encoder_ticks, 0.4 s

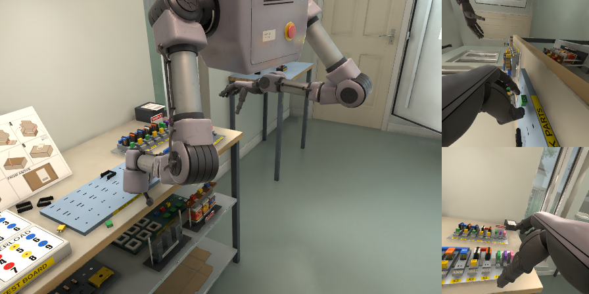R joints -46 11 139 17 -26 17, 316 -239 211, 45 38 -81, 89 -17 42, 96, tips 15 -12 123, 26 105 124, 5 106 125, -16 106 122, -40 102 103. L joints -33 17 109 88 -33 -139, 325 216 36, 79 -2 -61, -13 97 -20, 15, tips 15 -25 124, 22 -68 125, 5 -43 74, -11 -40 66, -27 -38 59. Torso joints 641. Base. Camera -611 725 655, 64 -63 -44, -71 -71 -3
1527,2178,3626,2244,1753,2241,96,15,-12,123,26,105,124,5,106,125,-16,106,122,-40,102,103,1676,2245,3285,3046,1670,464,15,15,-25,124,22,-68,125,5,-43,74,-11,-40,66,-27,-38,59,641,0,0,2048

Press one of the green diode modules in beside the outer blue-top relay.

1527,2179,3626,2243,1753,2242,96,15,-12,123,26,105,124,5,106,125,-16,106,122,-40,102,103,1686,2245,3262,3070,1662,435,16,15,-25,124,23,-68,125,5,-43,74,-11,-40,66,-27,-38,59,641,0,0,2048
